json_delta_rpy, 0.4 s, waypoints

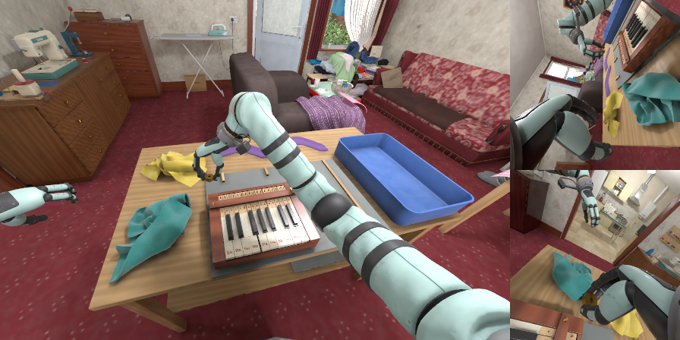R 527 19 198, -18 7 -98, 31 95 1, 18, tips 13 24 104, 18 54 105, 3 54 105. L 466 325 216, 49 11 -87, -58 78 -24, 42, tips 10 -12 104, 18 -67 105, 3 -67 105. Base. Head -12 33. Camera 173 -17 547, 70 -17 -69, -20 -98 4

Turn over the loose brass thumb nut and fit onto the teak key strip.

{"right": {"position": {"x": 1.0, "y": 3.0, "z": -11.1}, "rotation": {"roll": -2.0, "pitch": -11.3, "yaw": 7.9}, "grip": 0.03, "thumb": {"thumb_x": 0.2, "thumb_y": 6.6, "thumb_z": -1.7}, "index": {"index_x": -1.2, "index_y": -4.0, "index_z": -1.7}, "middle": {"middle_x": 0.3, "middle_y": -2.4, "middle_z": -0.2}}, "left": {"position": {"x": 0.2, "y": 0.2, "z": 0.1}, "rotation": {"roll": -0.2, "pitch": 0.1, "yaw": 0.1}, "thumb": {"thumb_x": 0.0, "thumb_y": 0.3, "thumb_z": 0.1}, "index": {"index_x": -0.3, "index_y": -0.8, "index_z": -0.5}, "middle": {"middle_x": -0.1, "middle_y": -0.8, "middle_z": -0.5}}, "base": {"forward": -0.1, "left": 0.7, "turn_left": 0.0}, "head": {"pan": 0.1, "tilt": 0.0}}
